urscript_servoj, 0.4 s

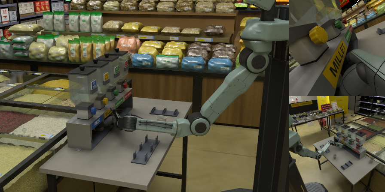R joints 12 33 67 -64 -68 145, 775 -341 759, 75 -50 -42, -55 -83 0, 47, tips 20 21 149, 31 88 150, 8 87 150, -13 52 67. Torso joints 424. Base. Camera 1031 1436 1512, -26 -91 -32, -96 28 -1
servoj([0.2011, 0.5748, 1.1610, -1.1192, -1.1786, 2.5247])
rq_move(151)
set_thumb([0.020, 0.021, 0.149])
set_index([0.031, 0.088, 0.150])
set_middle([0.008, 0.087, 0.150])
set_ring([-0.013, 0.052, 0.067])
set_torso([0.424])
set_base([0.000, 0.000, 0.0000])

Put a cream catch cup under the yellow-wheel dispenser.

servoj([0.2013, 0.5752, 1.1594, -1.1180, -1.1787, 2.5247])
rq_move(124)
set_thumb([0.020, 0.014, 0.149])
set_index([0.031, 0.096, 0.150])
set_middle([0.008, 0.095, 0.150])
set_ring([-0.013, 0.051, 0.070])
set_base([0.000, 0.000, -0.0001])
